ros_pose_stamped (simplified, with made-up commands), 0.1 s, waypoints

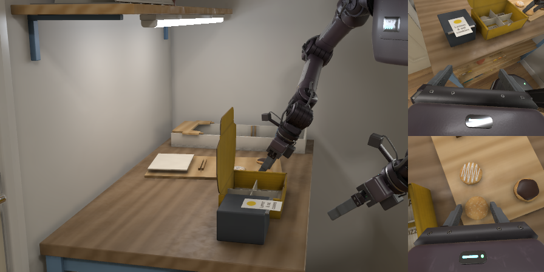R 354 -311 28, 35 -36 -86, -72 -69 0, 66. L 445 206 98, 32 -68 -65, -91 -41 -2, 110. Base. Camera 1147 1045 509, -38 -89 -23, -92 40 0
right_pose: {position: {x: 0.3537, y: -0.3107, z: 0.0283}, orientation: {x: 0.888, y: -0.380, z: 0.239, w: 0.103}}
right_gripper: {position: 0.0658}
left_pose: {position: {x: 0.4445, y: 0.2057, z: 0.0983}, orientation: {x: 0.762, y: -0.496, z: 0.355, w: 0.218}}
left_gripper: {position: 0.1100}
base: {forward: 0.0000, left: 0.0000, turn_left: 0.000}

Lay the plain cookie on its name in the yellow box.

right_pose: {position: {x: 0.3540, y: -0.3114, z: 0.0281}, orientation: {x: 0.888, y: -0.381, z: 0.237, w: 0.100}}
right_gripper: {position: 0.0618}
left_pose: {position: {x: 0.4451, y: 0.2061, z: 0.0981}, orientation: {x: 0.761, y: -0.497, z: 0.355, w: 0.218}}
base: {forward: 0.0001, left: 0.0002, turn_left: 0.000}
